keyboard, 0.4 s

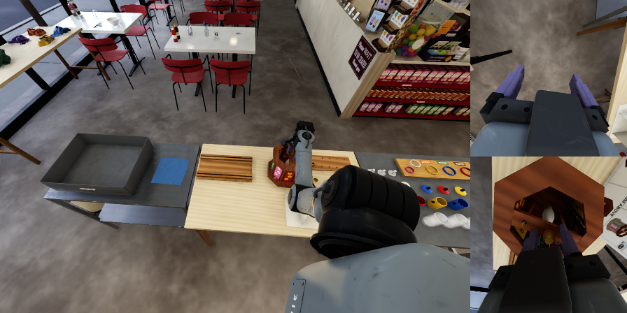R 326 812 585, 0 100 0, 48 0 -88, 44. L -176 731 -178, -17 98 7, 41 0 91, 94. Base. Head -66 55. Camera 1021, 0 82 57, 100 0 0

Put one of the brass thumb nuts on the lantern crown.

R> r36
